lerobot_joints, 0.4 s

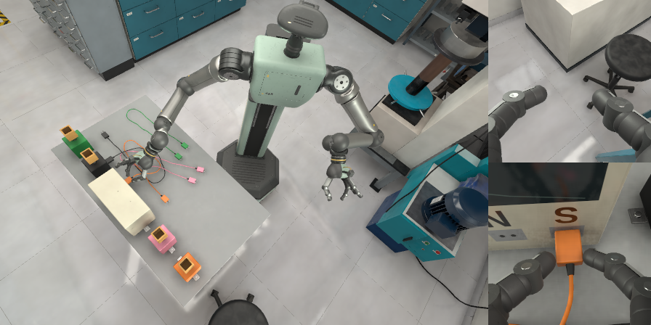R joints -22 38 27 108 -17 -56 148, 483 -647 54, 57 -54 -62, -66 -75 6, 23, tips 0 -21 143, 23 78 145, 0 19 147, -23 88 141. L joints 36 51 -54 139 69 -97 94, 557 264 257, 81 12 -57, 15 -99 1, 39, tips 0 29 145, 23 -98 133, 0 -27 146, -23 -102 129. Torso joints 776. Base. Camera 951 -244 1220, -46 10 -88, -6 99 14
{"right_j1.pos": -21.8, "right_j2.pos": 37.6, "right_j3.pos": 27.0, "right_j4.pos": 107.8, "right_j5.pos": -16.7, "right_j6.pos": -55.6, "right_j7.pos": 147.6, "right_grip.pos": 18, "right_thumb_x.pos": 0.0, "right_thumb_y.pos": -21.4, "right_thumb_z.pos": 143.4, "right_index_x.pos": 23.0, "right_index_y.pos": 77.6, "right_index_z.pos": 145.1, "right_middle_x.pos": 0.0, "right_middle_y.pos": 19.2, "right_middle_z.pos": 146.6, "right_ring_x.pos": -23.0, "right_ring_y.pos": 88.3, "right_ring_z.pos": 140.5, "left_j1.pos": 35.6, "left_j2.pos": 51.3, "left_j3.pos": -54.3, "left_j4.pos": 139.3, "left_j5.pos": 69.3, "left_j6.pos": -96.7, "left_j7.pos": 93.6, "left_grip.pos": 31, "left_thumb_x.pos": 0.0, "left_thumb_y.pos": 29.2, "left_thumb_z.pos": 144.8, "left_index_x.pos": 23.0, "left_index_y.pos": -98.0, "left_index_z.pos": 133.2, "left_middle_x.pos": 0.0, "left_middle_y.pos": -27.5, "left_middle_z.pos": 146.1, "left_ring_x.pos": -23.0, "left_ring_y.pos": -102.4, "left_ring_z.pos": 129.1, "t1.pos": 776.2, "forward.pos": 0.0, "left.pos": 0.0, "turn_left.pos": 0.0}

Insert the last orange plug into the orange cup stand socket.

{"right_j1.pos": -19.5, "right_j2.pos": 48.3, "right_j3.pos": 4.6, "right_j4.pos": 113.9, "right_j5.pos": 11.9, "right_j6.pos": -70.0, "right_j7.pos": 145.5, "right_grip.pos": 30, "right_thumb_x.pos": 0.0, "right_thumb_y.pos": -28.7, "right_thumb_z.pos": 144.3, "right_index_x.pos": 23.0, "right_index_y.pos": 92.2, "right_index_z.pos": 137.1, "right_middle_x.pos": 0.0, "right_middle_y.pos": 27.6, "right_middle_z.pos": 146.0, "right_ring_x.pos": -23.0, "right_ring_y.pos": 96.3, "right_ring_z.pos": 134.5, "left_j1.pos": 35.6, "left_j2.pos": 51.1, "left_j3.pos": -54.3, "left_j4.pos": 139.1, "left_j5.pos": 69.4, "left_j6.pos": -96.7, "left_j7.pos": 93.4, "left_grip.pos": 31, "left_thumb_x.pos": 0.0, "left_thumb_y.pos": 29.7, "left_thumb_z.pos": 144.9, "left_index_x.pos": 23.0, "left_index_y.pos": -102.0, "left_index_z.pos": 129.5, "left_middle_x.pos": 0.0, "left_middle_y.pos": -27.6, "left_middle_z.pos": 146.1, "left_ring_x.pos": -23.0, "left_ring_y.pos": -101.8, "left_ring_z.pos": 129.3, "t1.pos": 776.3, "forward.pos": 0.0, "left.pos": 0.0, "turn_left.pos": 0.0}
